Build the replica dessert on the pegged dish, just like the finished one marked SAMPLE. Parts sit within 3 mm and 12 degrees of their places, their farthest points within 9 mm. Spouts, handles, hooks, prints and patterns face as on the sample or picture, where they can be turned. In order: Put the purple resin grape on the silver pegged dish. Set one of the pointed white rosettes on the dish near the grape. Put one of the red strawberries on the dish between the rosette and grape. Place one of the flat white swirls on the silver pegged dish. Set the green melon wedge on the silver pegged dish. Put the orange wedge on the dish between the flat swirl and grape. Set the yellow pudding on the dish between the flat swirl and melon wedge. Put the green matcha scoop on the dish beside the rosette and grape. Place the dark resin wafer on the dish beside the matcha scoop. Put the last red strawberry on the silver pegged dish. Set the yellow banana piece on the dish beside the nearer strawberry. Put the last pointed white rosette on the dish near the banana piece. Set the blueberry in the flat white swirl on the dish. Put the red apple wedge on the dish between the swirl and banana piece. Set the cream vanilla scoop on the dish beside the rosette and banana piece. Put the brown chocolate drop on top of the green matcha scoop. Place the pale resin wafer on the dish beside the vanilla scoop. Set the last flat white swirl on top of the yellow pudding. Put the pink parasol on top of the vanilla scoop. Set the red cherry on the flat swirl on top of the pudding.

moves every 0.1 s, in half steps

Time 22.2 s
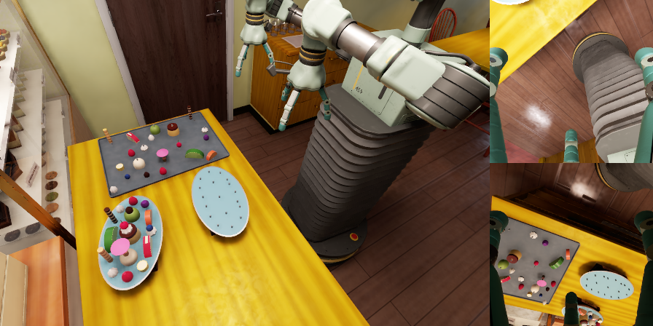C547 R512607477500600500537500407142t500418647i571541647m429541647e532570540 L544600394500600500463500593142t500582647i571459647m429459647e591552343

R504498499 L504498499
R504502499 L504504499
R504516499e497520497 L504518499e496522501
R504534499e497538497 L504536499e496540501
R504552499e497554497 L504552499e496554501
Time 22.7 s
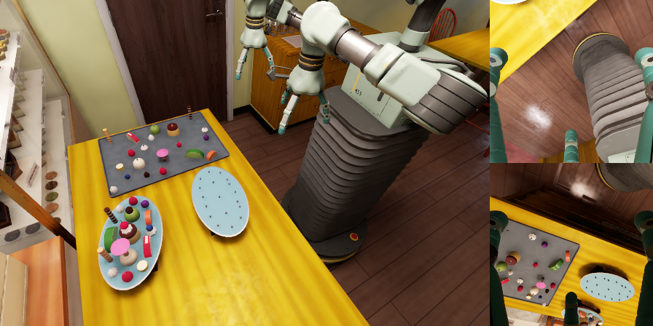C547 R512611477500600500537500407142t500418647i571541647m429541647e532573541 L544605394500600500463500593142t500582647i571459647m429459647e591555343

R502556499e497556497 L502556499e496556501
R502550499e497552497 L502550499e498552501
R504536499e498542494 L504536499e499544504
Re500526494 Le499528504
L504502501
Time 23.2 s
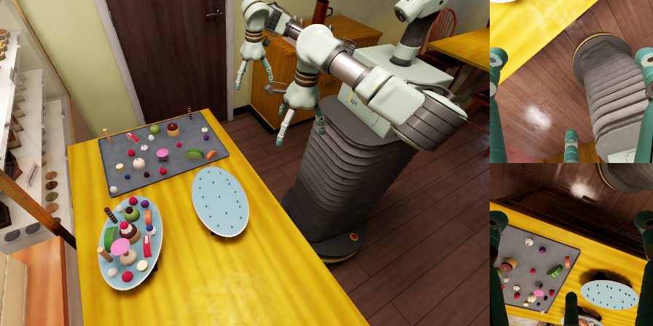C547 R512620477500600500537500407142t500418647i571541647m429541647e532583540 L544614394500600500463500593142t500582647i571459647m429459647e591566343

hold
hold
R502500499
hold
B500500501
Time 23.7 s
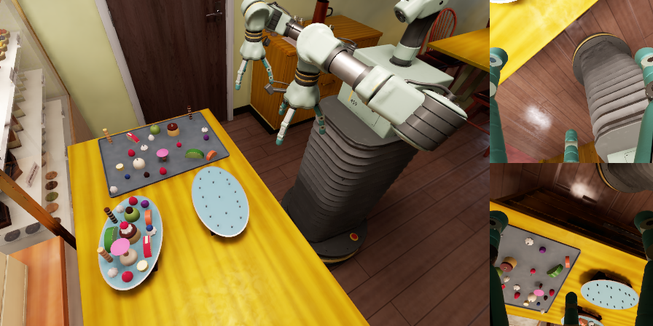C547 R512620477500600500537500407142t500418647i571541647m429541647e532583540 L544613394500600500463500593142t500582647i571459647m429459647e591566343

B502497507
B505492519
B509487533
L498500501 B513482546
B517478557
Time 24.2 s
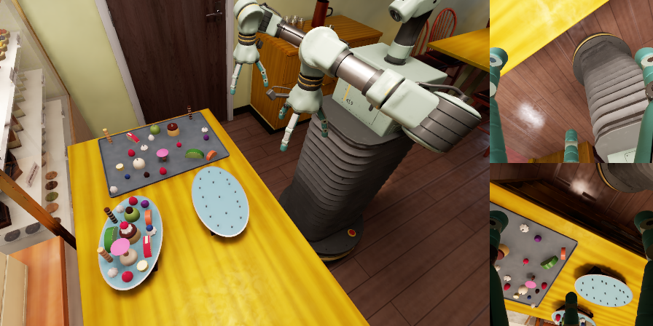C547 R504620467500600500547500412142t500418647i571541647m429541647e520583534 L545613388500600500453500588142t500582647i571459647m429459647e595566343

B520474566
B522472573
B523470577
B523470580
B523470580
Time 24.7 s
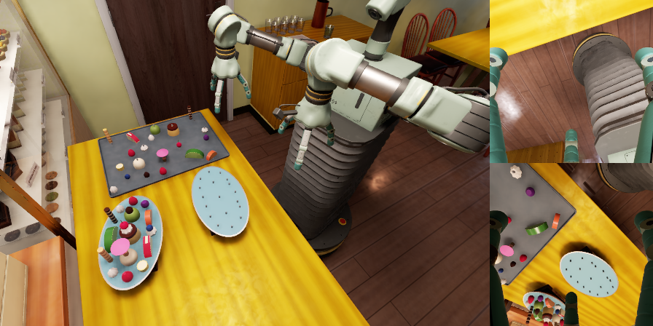C547 R488620439500600500569500427142t500418647i571541647m429541647e487583508 L548613374500600500431500573142t500582647i571459647m429459647e609566343

B523471577
B522472572
B519475565
B516479556
B513483545
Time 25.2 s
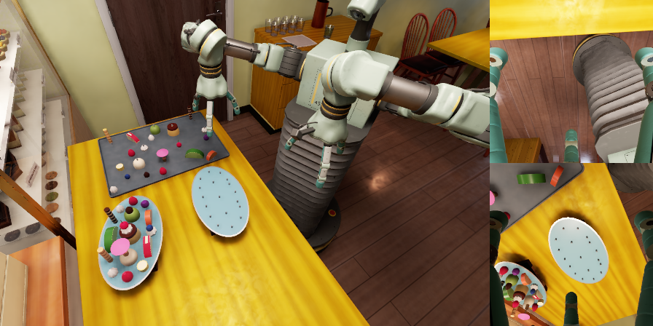C547 R481620413501600500583500444142t500418647i571541647m429541647e463583477 L554614362500600500417500556142t500582647i571459647m429459647e622566346

B509487533
B505492519
hold
hold
hold
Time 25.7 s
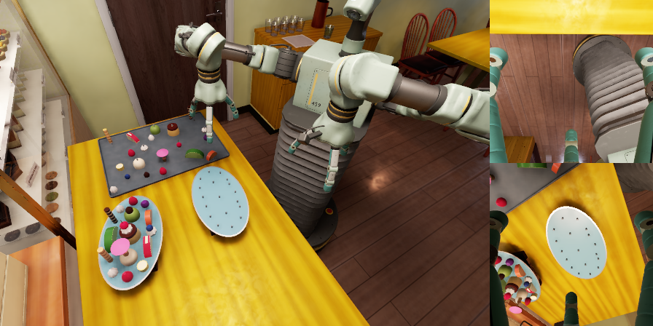C547 R481620406500600500586500449142t500418647i571541647m429541647e458583468 L557613360500600500414500551142t500582647i571459647m429459647e625566348

hold
hold
R499508509500496500500t500502500i498499500m502499500 L525498492500496500500
R497516522500492500500t500511500i491495500m509495500 L552498485500492500500
R496530537500486500500t500512500i490494500m510494500 L573496480500488500500
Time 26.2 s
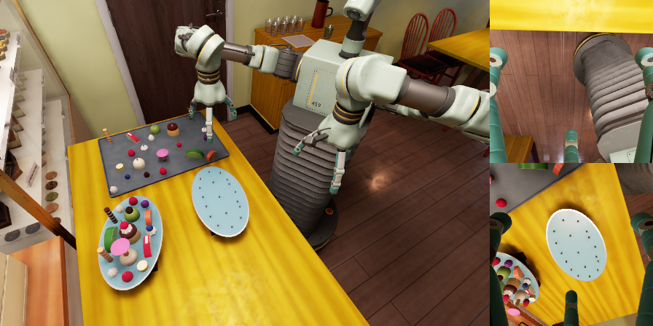C547 R480622408500600500588500452135t500425647i565538647m435538647e458584470 L561614358500600500412500548142t500582647i571459647m429459647e629566347

R493538547500480500500t500510500i491495500m509495500 L580496479500486500500
R489550554500476500500t500507499i491495499m509495499 L577496478500486500500
R484554560500476500500t500506500i491495500m509495500 L575498479500486500500
R485558562500476500500t500505500i491495500m509495500 L573500478500488500500
R485556562500474500500t500506500i490494500m510494500 L573498478500488500500
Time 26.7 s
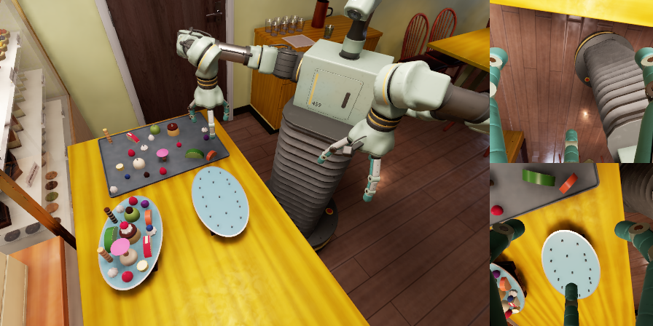C547 R477634420501600500595499468106t500436647i552530647m448530647e455592483 L578613353500600500408500539142t500582647i571459647m429459647e645567346

R485556562500474500500t500507500i490494500m510494500 L575498477500488500500
R485556562500474500500t500508500i490494500m510494500 L575498479500486500500
R485558562501474502500t500508500i490494500m510494500 L575498479500486500500
R485556562501474502500t500508500i490494500m510494500 L575498477500486500500
R485556562500474500500t500508500i490494500m510494500 L575498477499488498500
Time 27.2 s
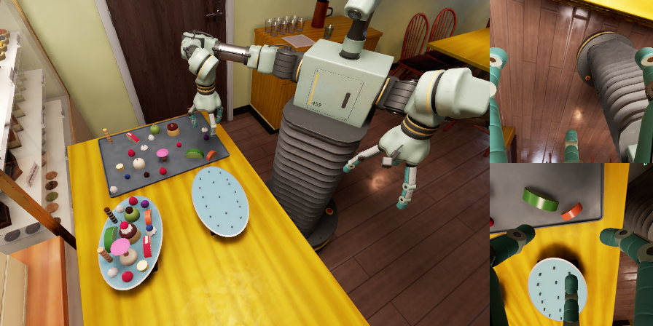C547 R473647433500600500599500488075t500448647i537521647m463521647e455599499 L594613348500600500404499529142t500582647i571459647m429459647e661569348

R485556562500474500500t500508500i489494500m511494500 L575498477499488498500
R485556562500474500500t500511500i489494500m511494500 L573498480500488500500
R485556562500474500500t500512500i490494500m510494500 L573498480500486500500
R485556562500476500500t500512500i495497500m505497500 L573498478500486500500
R485558562500476500500t500512500i497498500m503498500 L571498478499488498500
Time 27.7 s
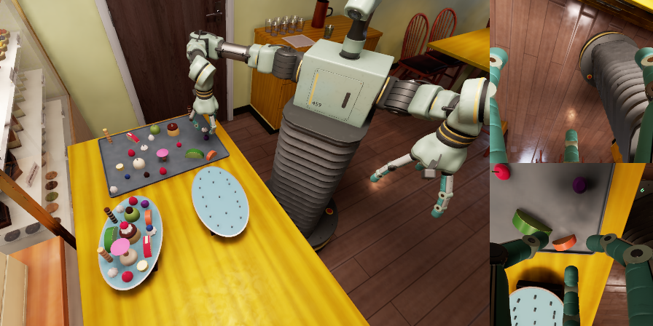C547 R469660447500600500600500507045t500464647i524514647m476514647e459605515 L610613343500600500402500520142t500582647i571459647m429459647e676572352

R485558562500474500500t500503499i498499499m502499499 L550498485500492500500
R485556562500474500500t500505498i490494496m510494496
R485556556501476502500t500504500i499500500m501500500
R488554551501480502500t500503501
R491548537500486500500t500503501
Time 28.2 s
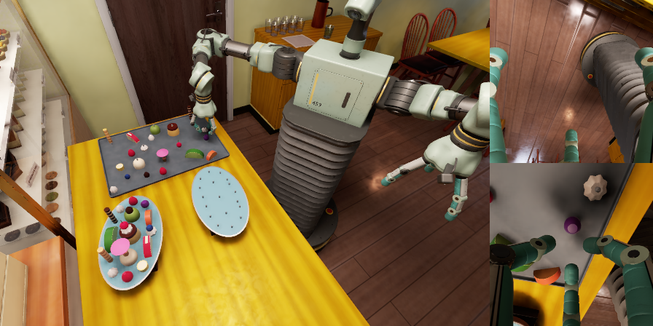C547 R466672458500600500597500524035t500471646i520512646m480512646e465607528 L614613341500600500401500517142t500582647i571459647m429459647e681574354

R496538525500490500500t500502499i498498499m502498499
R498522513t500502500i501500500m499500500
hold
hold
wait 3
R503496501 L503496503
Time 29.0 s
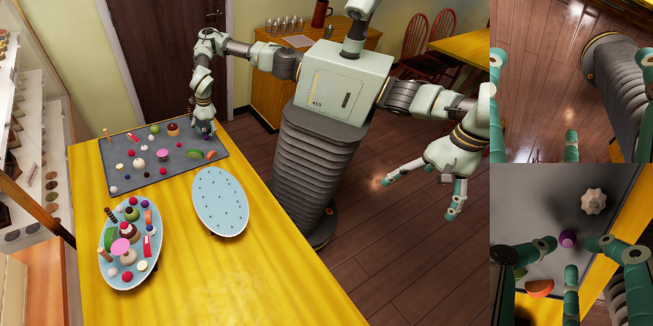C547 R465678461500600500596500528036t500473647i522513646m478513646e467607531 L614613341500600500401500517142t500582647i571459647m429459647e681574354

R503494501 L505496503
hold
hold
hold
R497500499
R492504496498500501500
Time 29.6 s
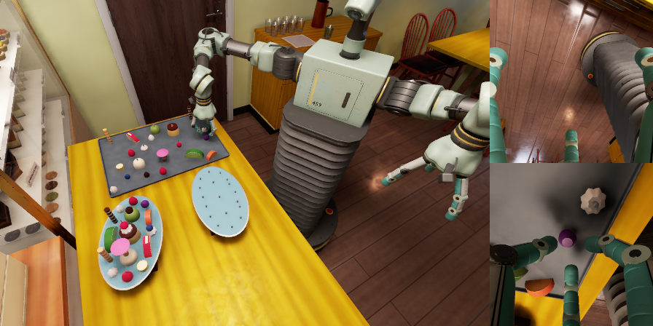C547 R465677461500600500596500528036t500473647i522513646m478513646e467607531 L615613341500600500401500517142t500582647i571459647m429459647e681574354

R493514498
R496524499
R501530502
R501530502
R503524501
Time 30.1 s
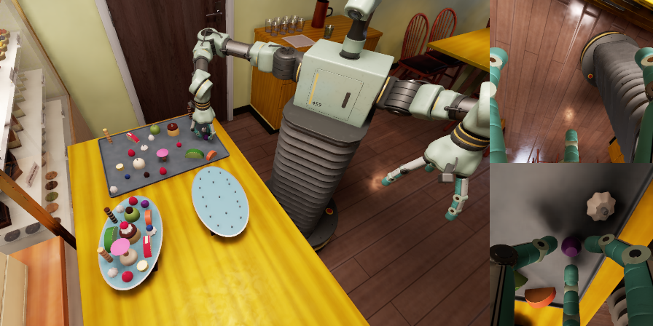C547 R464683461500600500596500528036t500473647i522513646m478513646e466608530 L614613341500600500401500517142t500582647i571459647m429459647e681574354

R503514501
R503506501
hold
hold
hold
Rt500505500i496498500m504498500
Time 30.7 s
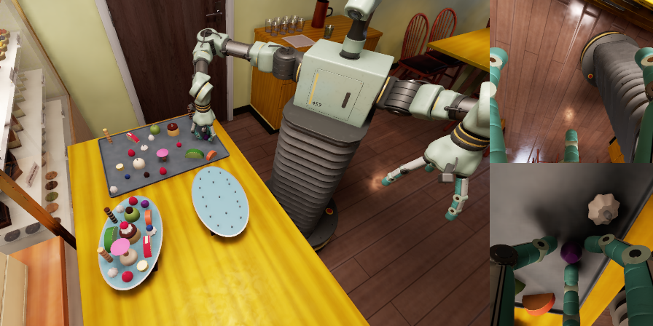C547 R464685461500600500596500528036t500474647i522513646m478513646e466608529 L615613341500600500401500517142t500582647i571459647m429459647e681574354

hold
Rt500505500i496498500m504498500
Rt500505500i496498500m504498500
Rt500505500i496498500m504498500
Rt500505500i496498500m504498500
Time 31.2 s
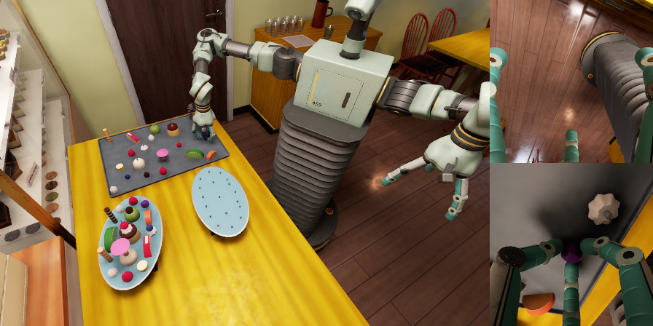C547 R464685461500600500596500528023t500481647i517510647m483510647e466608529 L615613341500600500401500517142t500582647i571459647m429459647e681574354

Rt500501500i500499500m502499500
Rt500503498i496497498m504497498
Rt500506496i491495495m508495495
Rt500508496i490495495m509494495
R503486497t500507497m508495496
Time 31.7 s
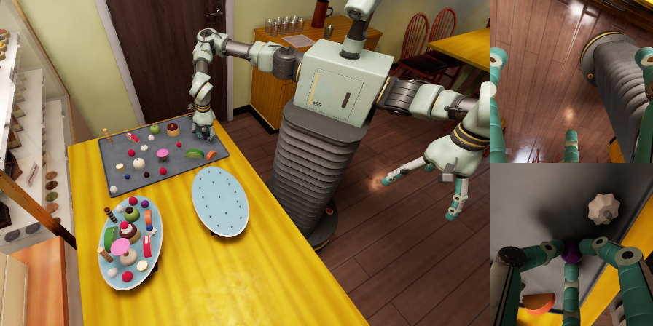C547 R464685461500600500596500528020t500482646i516509646m484509646e466608529 L614613341500600500401500517142t500582647i571459647m429459647e681574354

R506462487500498500500
R514446461500494500500
R528442425500488500500
R537450397500482500500
R544456380500480500500e448494370
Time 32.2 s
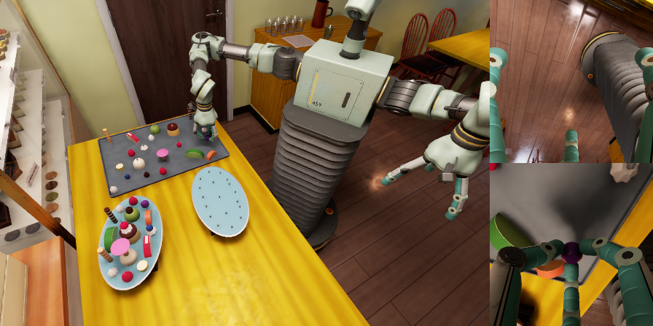C547 R469675447500600499593500536020t500482646i516509646m484509646e461608519 L615613341500600500401500517142t500582647i571459647m429459647e681573355

R545460377500480500500e455488359
R545462377500480500500e468484355
R546462379500480500500e477486356
R546462379500480500500e487482355
R545462377498480501500
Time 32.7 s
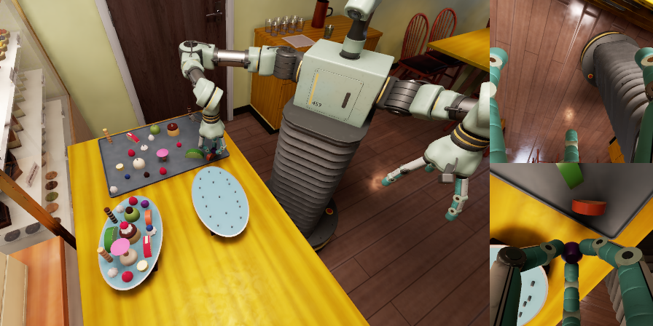C547 R478667420500600500587500550020t500482646i516509646m484509646e454605489 L615613341500600500401500517142t500582647i571459647m429459647e681574355

R545462377498480501500
R541472389498482501500
R533490409500486500500
R522504440499490498500
R511506471
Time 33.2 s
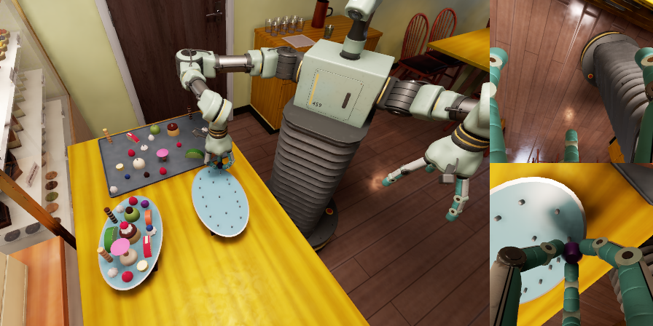C547 R486664398500600500581500559020t500482646i516509646m484509646e456602463 L615613341500600500401500517142t500582647i571459647m429459647e681573355

R504502492
R501498502498500501500
hold
R501498502
R499504503
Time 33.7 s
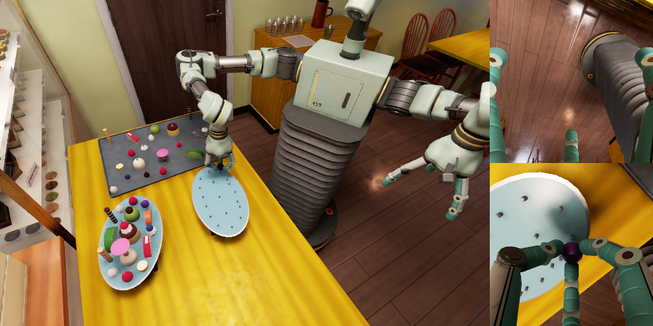C547 R486664398500600499580500560020t500482646i516509646m484509646e456602462 L615613341500600500401500517142t500582647i571459647m429459647e681574355

R497514505
R496522506
R497524505
R499520503
R501518502
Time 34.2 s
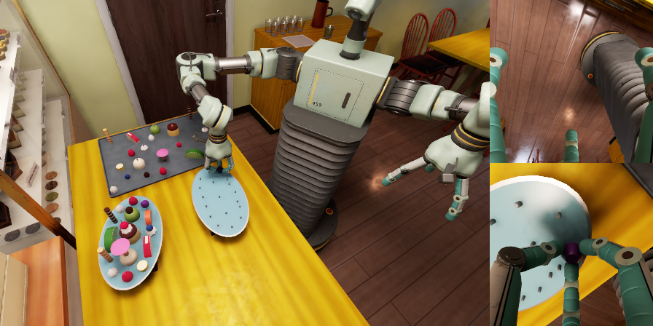C547 R485669398500600500580500560020t500482646i516509646m484509646e456605463 L615613341500600500401500517142t500582647i571459647m429459647e681574355

R501516502
R501516502
R501514502
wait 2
R501500502t500505498i493497497m506496497
R500498500t500502499i498499499m502499499
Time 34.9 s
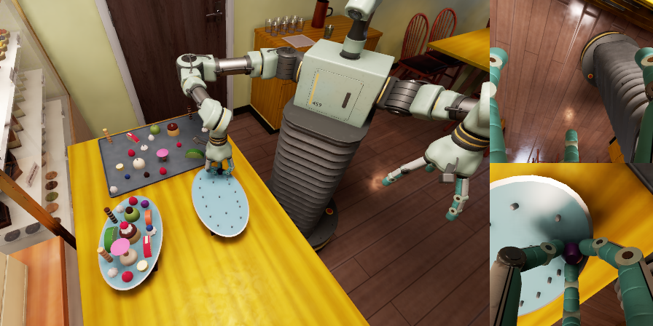C547 R485671398500600499580500559020t500482646i516509646m484509646e456606463 L615613341500600500401500517142t500582647i571459647m429459647e681574355

R500496500t500499500i501500500m499500500
R501492502t500498500i502501500m498501500
R501472502t500496500i502501500m497501500
R496450506498502501500t500495500i503502500m496502500
R474438522498512501500t500494500i504502500m495502500
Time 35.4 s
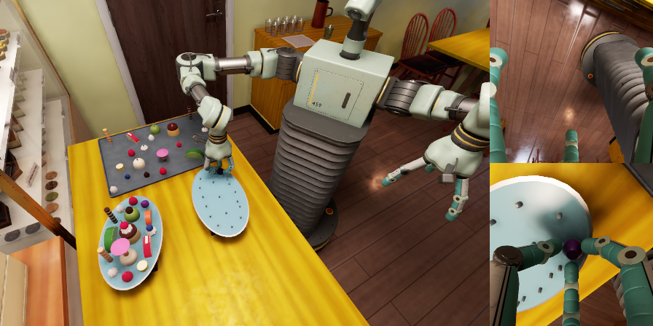C547 R485669398500600500580500559026t500479646i518511646m482511646e456604463 L615613341500600500401500517142t500582647i571459647m429459647e681574355

R448444541500522500500i504502500m496502500
R421470560500532500500
R405494570500538500500
R397512577500542500500
R397518577502542499500
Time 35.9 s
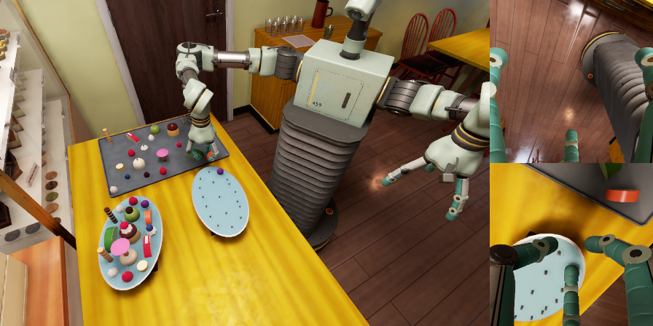C547 R469662410500600499592500539036t500474646i522513646m477513646e454602480 L615613341500600500401500517142t500582647i571459647m429459647e681574355

R397518577503542501500
R399518576501542502500
R399516576501542502500
R397516577500542500500
R397516577500542500500
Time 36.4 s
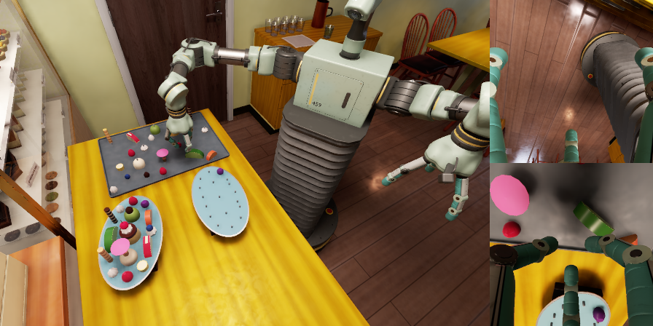C547 R446666427500600500600500507036t500474646i523513646m477513646e455605497 L615613341500600500401500517142t500582647i571459647m429459647e681574355

R397516577501542502500
R399516576501542502500
R399516576501542502500
R398516574500542500500e503500514
R398516574501540502500
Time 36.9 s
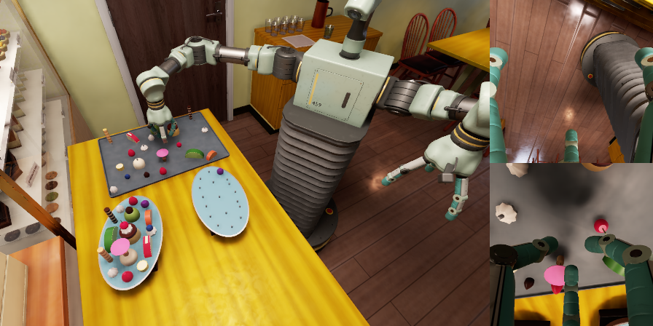C547 R425670442500600500598500478036t500474646i523513646m477513646e456607505 L614613341500600500401500517142t500582647i571459647m429459647e681573355

R400516574501540502500
R404520572501540502500
R423528560501534502500
R446534541501524502500
R474526522
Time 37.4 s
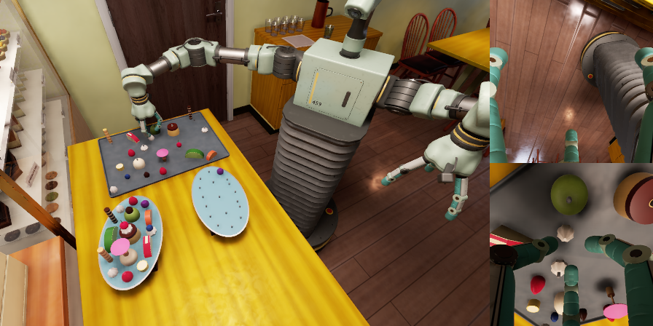C547 R404675457500600500587500451036t500474646i523513646m477513646e456608503 L614613341500600500401500517142t500582647i571459647m429459647e681573354

hold
hold
hold
R503496501
R503498501500502500500
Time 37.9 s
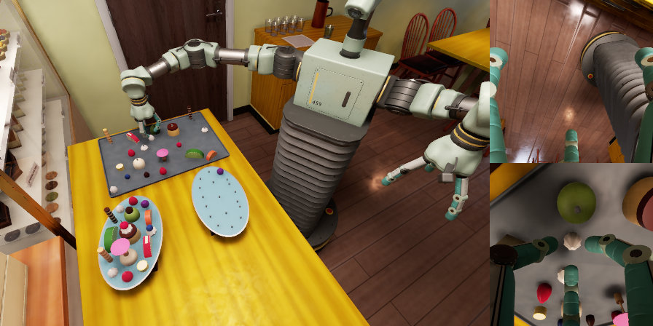C547 R401678458499600500586500448036t500474646i523513646m477513646e456609503 L614613341500600500401500517142t500582647i571459647m429459647e681573354

R504512499500506500500
R505526496499512498500
R505534496 L503498501
R504532499500506500500
R503522501
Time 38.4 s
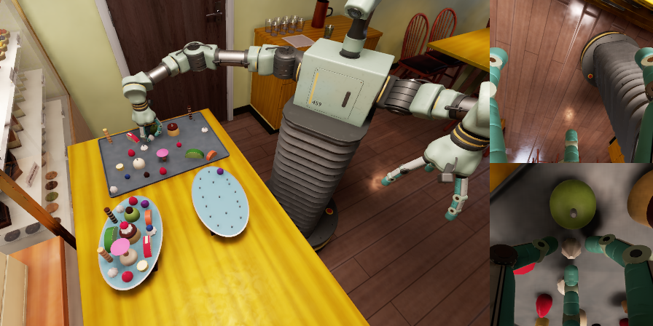C547 R401685458500600500582500443036t500474646i523513646m477513646e456611501 L614613341500600500401500517142t500582647i571459647m429459647e681573354

R503514503
R503504501
hold
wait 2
Rt500503500i497498500m503499500
Rt500504500m503498500
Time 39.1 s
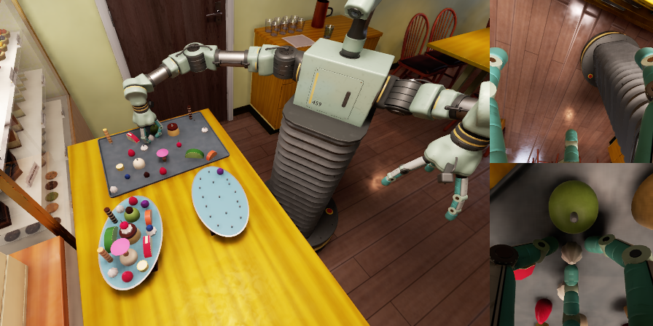C547 R401686458500600500582500443034t500476646i522512646m478513646e456612501 L614613341500600500401500517142t500582647i571459647m429459647e681573354

Ri496498500m503498500
Rt500504500i496498500m503498500
Rt500504500m503498500
Ri496498500m503498500
Rt500504500i496498500m504498500
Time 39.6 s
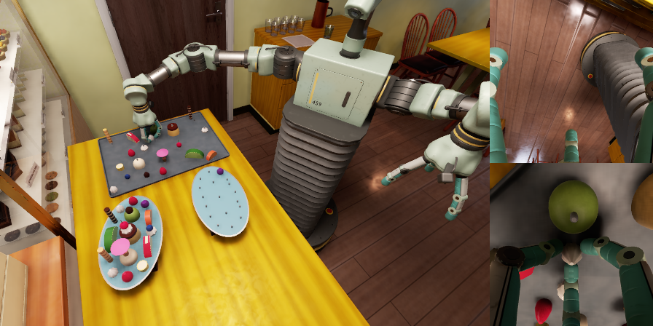C547 R401686458500600500582500443024t500481646i517510647m482510646e456612501 L614613341500600500401500517142t500582647i571459647m429459647e681573354

Rt500499500i500499500m501500500
Rt500503499i496497498m504498498
Rt500506497i492495495m508495495
R503494501t500507497m508495496
R506472498t500507497i491496496
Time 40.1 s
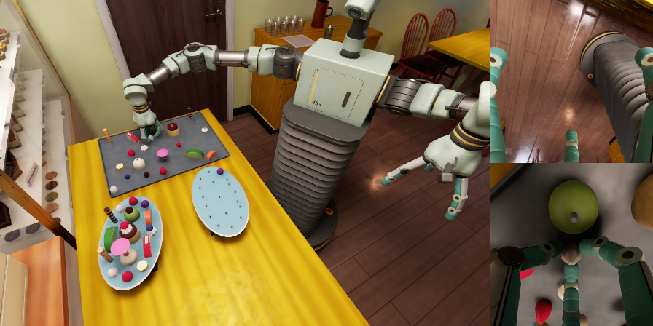C547 R401686458500600500582500443021t500481646i516509646m484509646e456612501 L614613341500600500401500517142t500582647i571459647m429459647e681573354

R512448492498498501500
R532434470498488501500
R558432447500478500500
R578442425500472500500
R586450416500468500500
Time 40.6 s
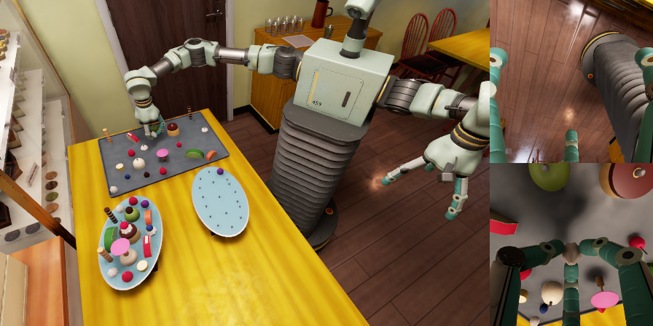C547 R411673448500600500589500454021t500482646i516509646m483509646e456608503 L614613341500600500401500517142t500582647i571459647m429459647e681573354

R588458411500468500500
R589462409500466500500e493482460 Le498500501
R591466408500466500500
R592470410500466500500
R594472409499466498500
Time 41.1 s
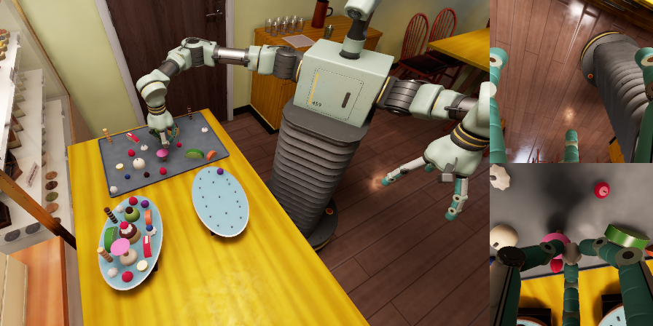C547 R429667430499600500597501476021t500482646i516509646m483509646e455604496 L614613341500600500401500517142t500582647i571459647m429459647e681573355

R594474409499466498500
R594476409499466498500
R591478408500466500500
R591480408500466500500
R593484407500464500500
